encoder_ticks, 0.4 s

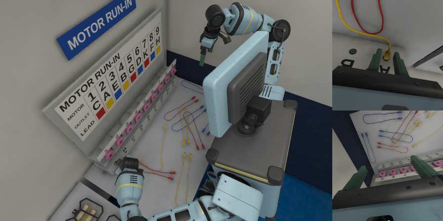R joints 9 134 44 98 137 -102 36, 382 -318 1292, 0 0 -100, 0 100 0, 110. L joints 106 51 -106 101 -126 55 -115, 586 286 859, 49 0 -87, 0 100 0, 30. Torso joints 443. Base. Camera 191 444 1910, 28 -49 -83, -87 -48 -1
2148,3574,2544,3165,3606,885,2460,110,3256,2631,846,3196,613,2671,736,30,443,0,0,2048

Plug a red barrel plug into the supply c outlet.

2148,3574,2544,3165,3606,885,2460,110,3265,2685,863,3361,552,2807,913,30,443,0,0,2048
